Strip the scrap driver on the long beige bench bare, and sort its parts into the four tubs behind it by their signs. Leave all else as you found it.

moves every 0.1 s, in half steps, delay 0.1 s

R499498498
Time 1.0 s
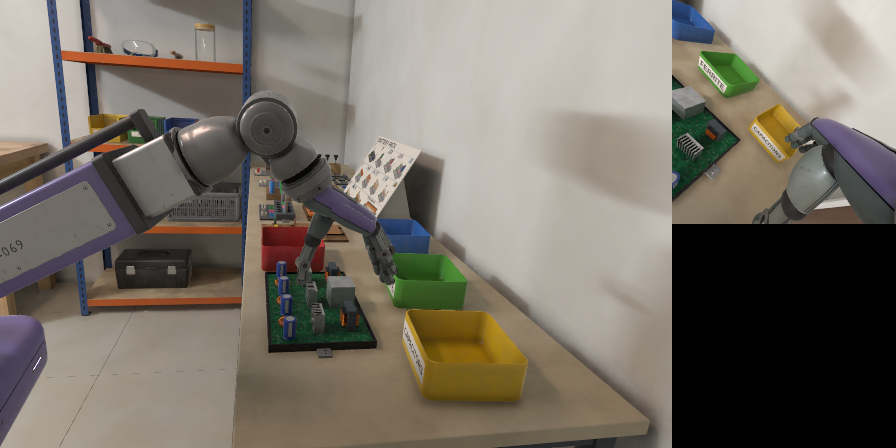C517 R507562393500600500596500528093t515490622i521603619m504605623r487605619l472601598e459524381

Rm500499500
Ri498500500m500485501r500493502l500498501
Ri496500500m500461494r500464501l501481507
Ri495500500m501443477r501442485l504457503
Rm502449466r503440464l509440482
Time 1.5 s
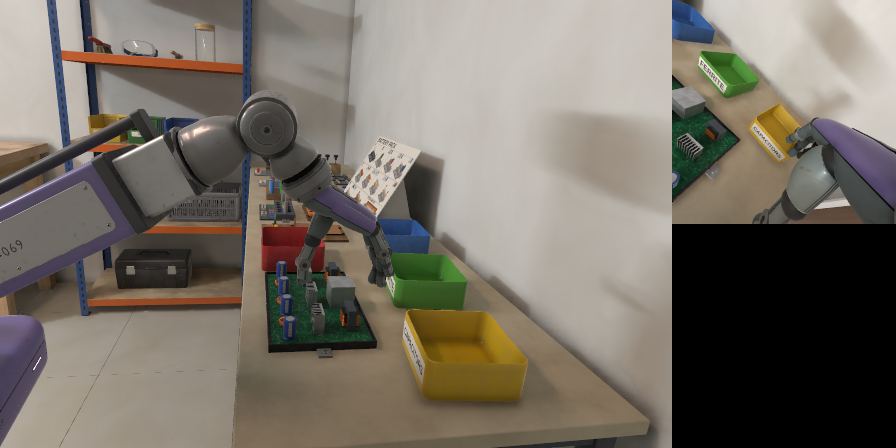C517 R507562393500600500596500528085t515490622i518603619m504577621r487582623l472590603e459524381

Rm502471471r504462462l509452467
Rm501489484r503484472
Rm501497493l502495487
Rl502499498
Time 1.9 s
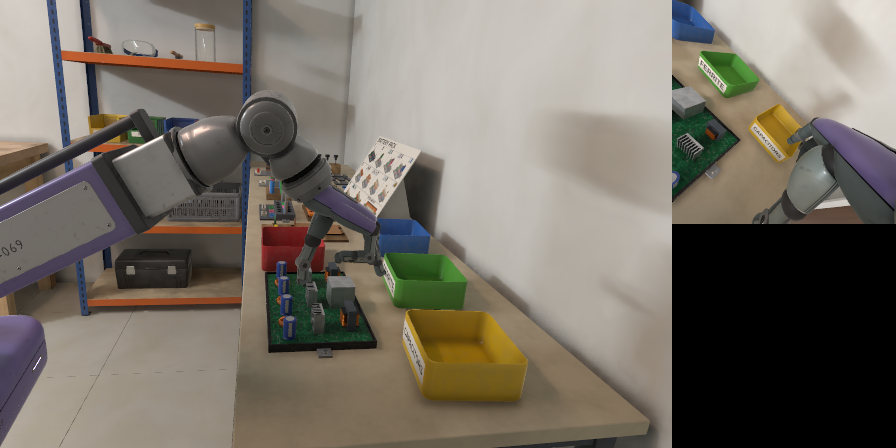C517 R507562393500600500596500528065t515490622i516603619m506537589r491532582l481533575e459524381

R500496500m500500499l501499498
R500488500r500500498e501490502
R499478498e499478498
R499468498l501500498e499468498
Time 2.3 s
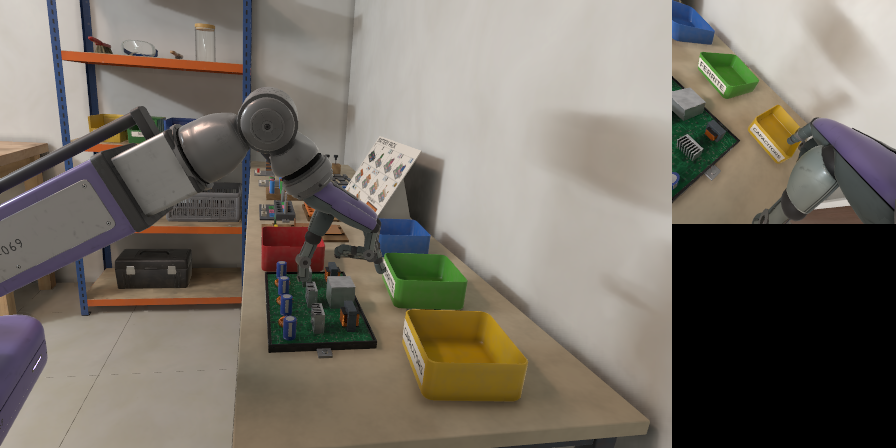C517 R507560393500600500596500528065t515490622i516603619m506537587r492531579l481532572e459523381

R499458498l501500499e498458501
R498450501e500452500
R498450501e500452500
R499452498e500454500
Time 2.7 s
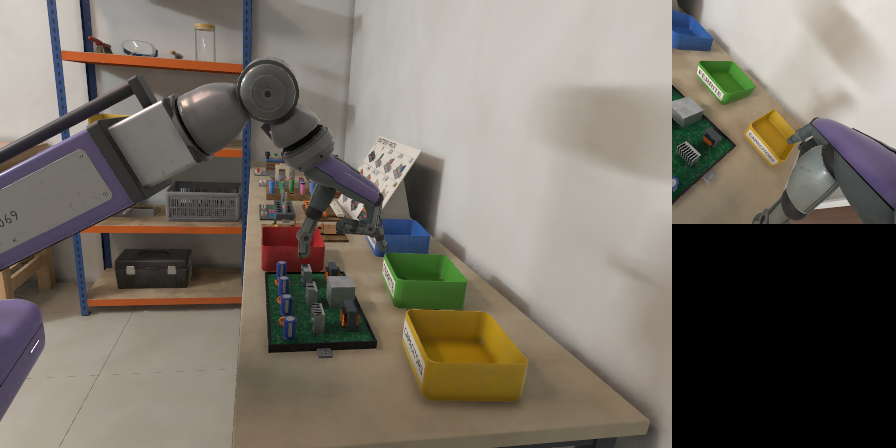C517 R507551393500600500596500528065t515490622i516603619m506537587r492532578l481532571e459514381

R499458498e501460497
R499460498e500460500
R499458498e500458500
R499452498e500454500
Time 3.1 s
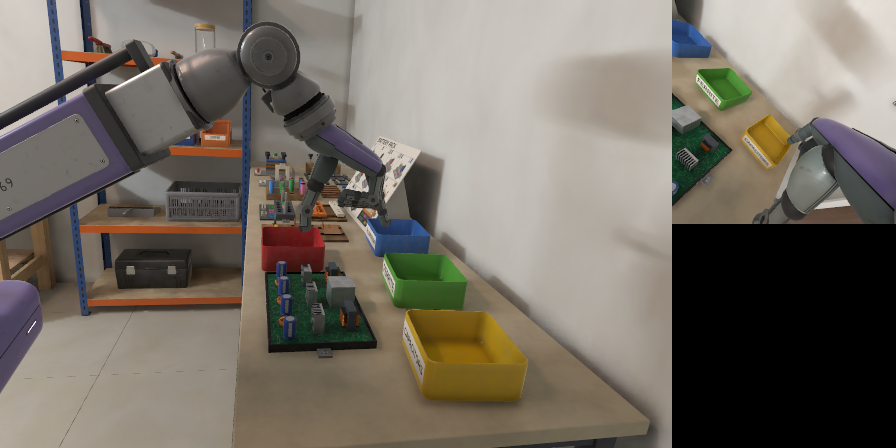C517 R507542393500600500596500528065t515490622i516603619m506537587r492532578l481532571e459505381

R499458498e501460502
R500462500e500462500
R498460501e500460500
R497452499e500454500
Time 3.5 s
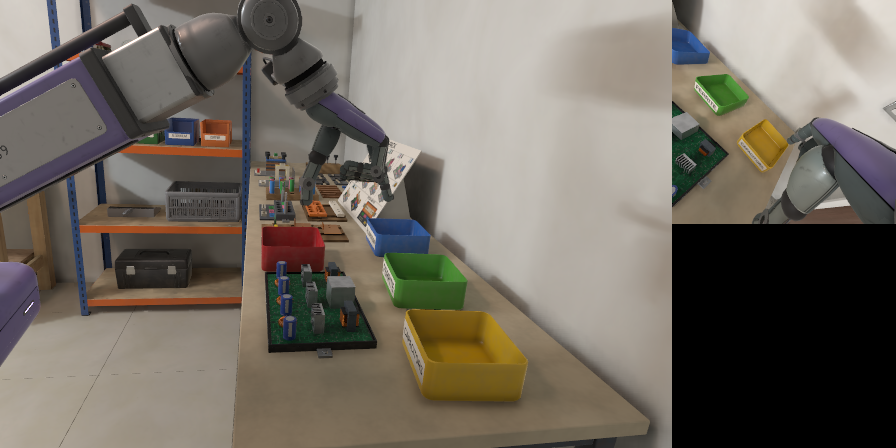C517 R507533393500600500596500528065t515490622i516603619m506537587r492532578l481532571e459496381

R499452498e500454500
R499462498e500462500
R499462498e500462500
R499454498e500456500
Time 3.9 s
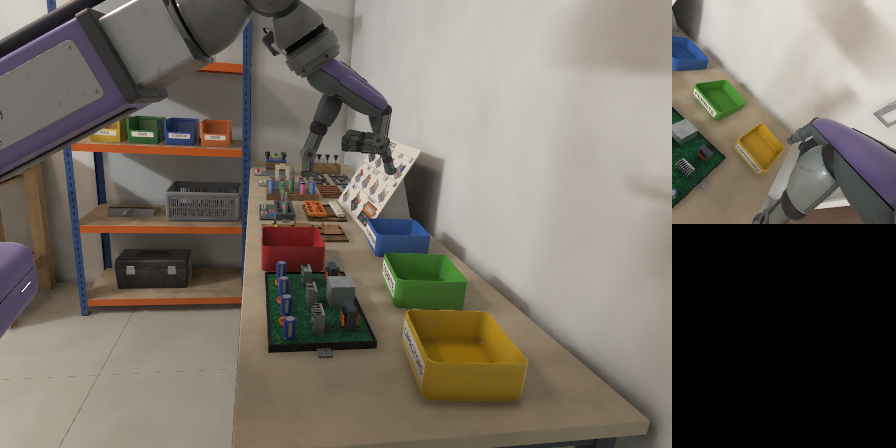C517 R507524393500600500596500528065t515490622i516603619m506537587r492532578l481532571e459487381

R499458498e502460499
R500458500e500458500
R500456500e500456500
R499460498e497458499
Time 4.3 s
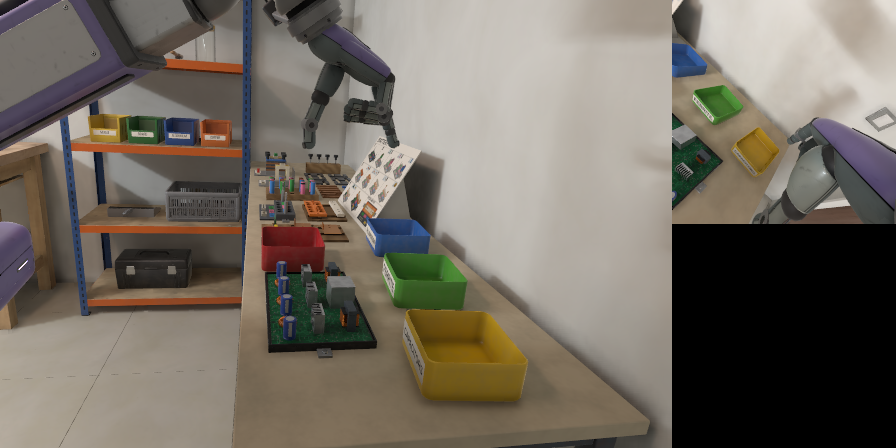C517 R507515393500600500596500528065t515490622i516603619m506537587r492532578l481532571e459478381

R497468499e498468501
R497478499e498478501
hold
R499496498
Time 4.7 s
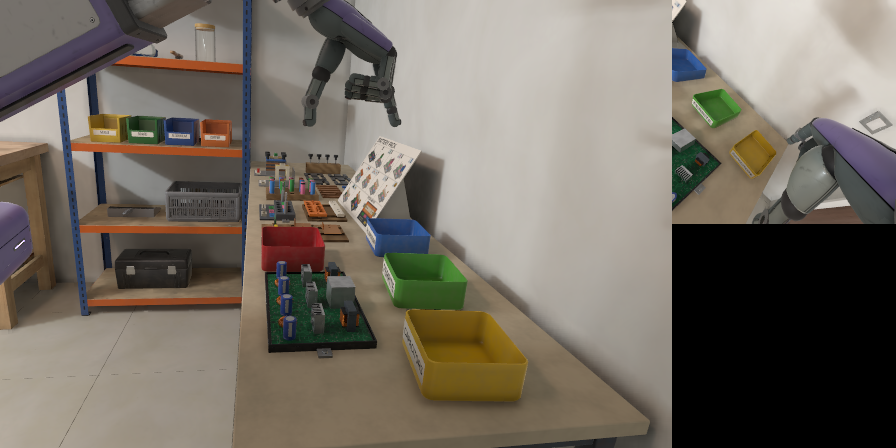C517 R507509393500600500596500528065t515490622i516603619m506537587r492532578l481532571e459471381

hold
hold
hold
B500502500
B501508500
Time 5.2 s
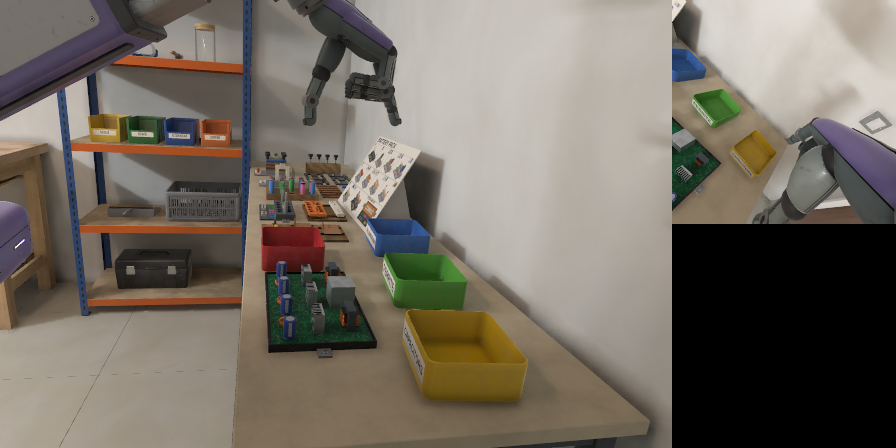C517 R507509393500600500596500528065t515490622i516603619m506537587r492532578l481532571e459471381

B503519500
B506531500
B507541500
B509550500
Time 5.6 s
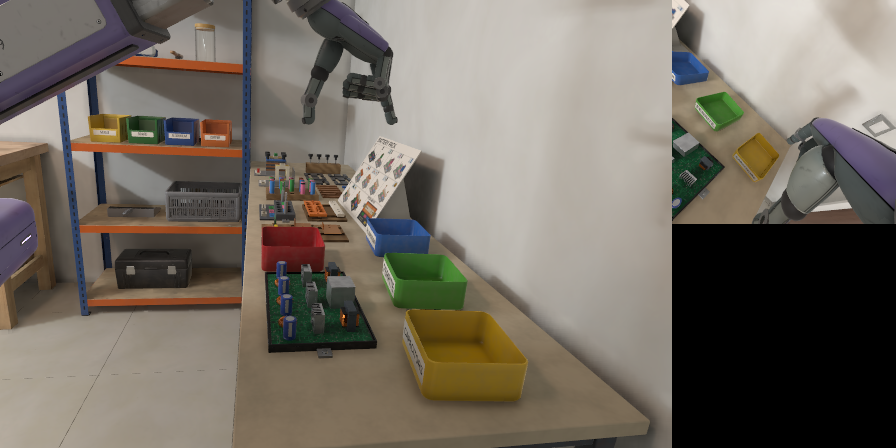C517 R506509400500600500596500528065t515490622i516603619m506537587r492532578l481532571e458471388

B510556500
B511562500
B511565500
B511565500
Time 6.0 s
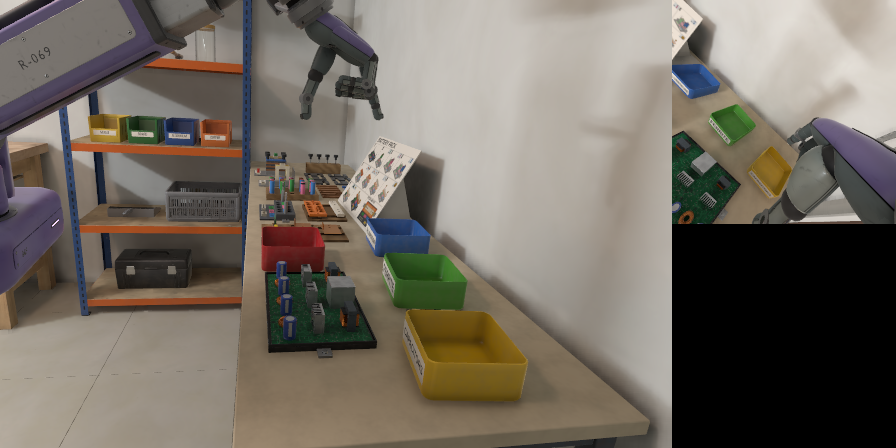C517 R503509424500600500596500528065t515490622i516603619m506537587r492532578l481532571e455471412

B510564500
B510561500
B510557500
B509550501
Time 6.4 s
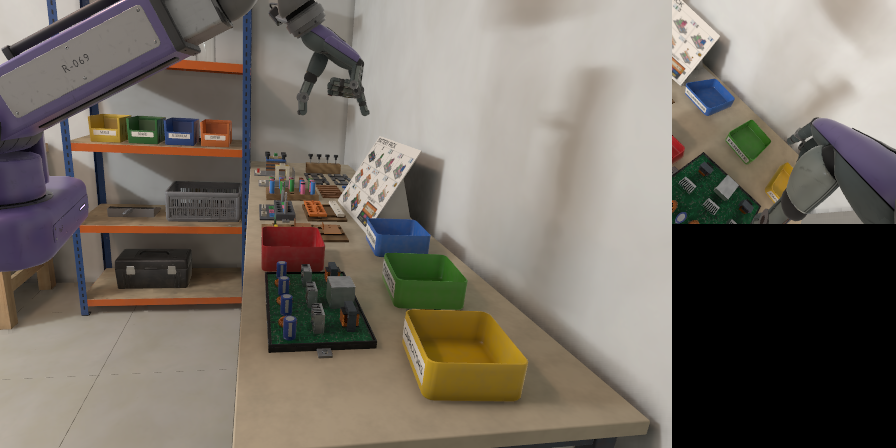C517 R500509452500600500596500528065t515490622i516603619m506537587r492532578l481532571e452471440

B507540501
B505530500
B503519499
B501508500
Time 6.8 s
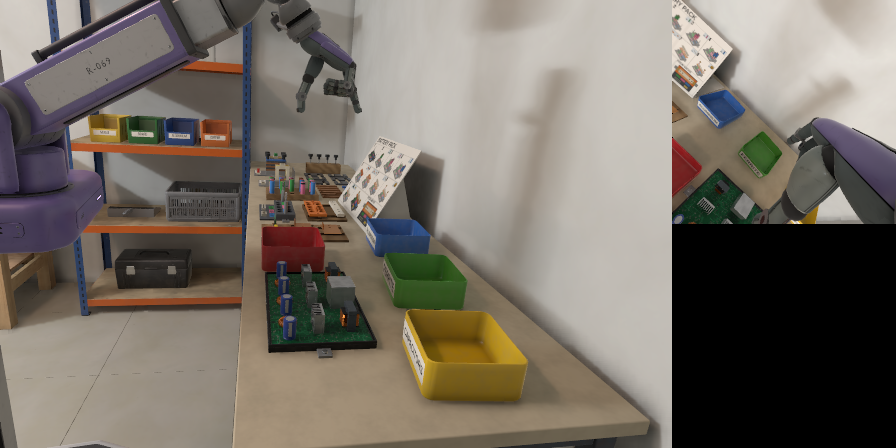C517 R498509471500600500596500528065t515490622i516603619m506537587r492532578l481532571e450471458

hold
hold
hold
hold
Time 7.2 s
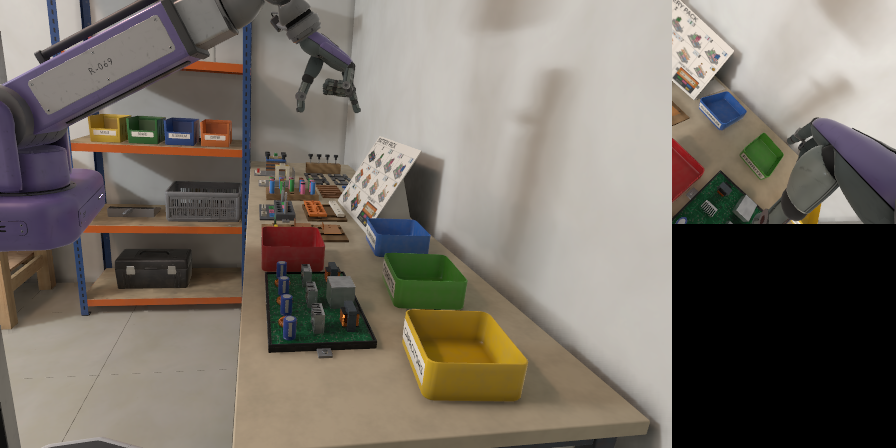C517 R498509472500600500596500528065t515490622i516603619m506537587r492532578l481532571e450471460

R509522496500488500500t500504500i499497501
R521546493500476500500t500507500i499494502
R532562493500468500500t500510500i500491502
R536570492502464499500t500510500i500490502
